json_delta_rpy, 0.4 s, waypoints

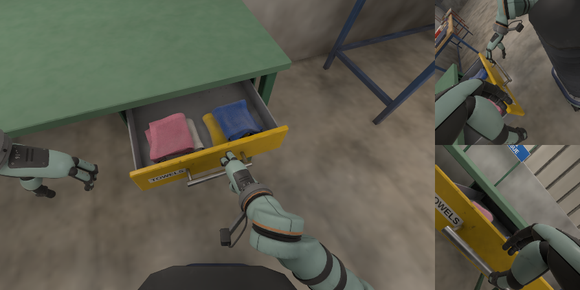R 400 -26 779, 40 14 -91, 85 30 42, 40, tips 13 13 105, 18 65 105, 3 66 105. L 319 257 902, -8 19 -98, -37 90 21, 42, tips 13 -12 105, 18 -67 105, 3 -67 105. Base. Head 0 45. Camera 194 1 1254, 52 0 -86, 0 -100 0

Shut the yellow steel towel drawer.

{"right": {"position": {"x": 28.9, "y": 7.8, "z": -56.8}, "grip": 0.50, "thumb": {"thumb_x": 0.0, "thumb_y": -0.5, "thumb_z": 0.0}, "index": {"index_x": 0.0, "index_y": -0.2, "index_z": 0.0}}, "left": {"position": {"x": -0.2, "y": 0.0, "z": 0.0}, "thumb": {"thumb_x": -0.1, "thumb_y": -0.1, "thumb_z": 0.0}, "middle": {"middle_x": 0.0, "middle_y": 0.1, "middle_z": 0.0}}, "head": {"pan": 0.0, "tilt": 0.2}}
